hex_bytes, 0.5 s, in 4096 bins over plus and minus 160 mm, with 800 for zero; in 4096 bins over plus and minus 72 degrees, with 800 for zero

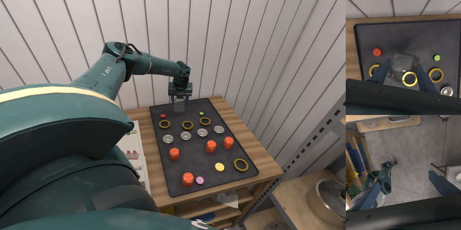R 338 197 -357, 0 100 0, 35 0 -94, 110. L 35 514 675, 1 97 26, 100 0 -4, 58. Base. Head 50 42. Camera 634, 0 67 74, 100 0 0

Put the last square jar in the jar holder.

80080080080080080000075C3BD53D7AE80392D851800800800800800
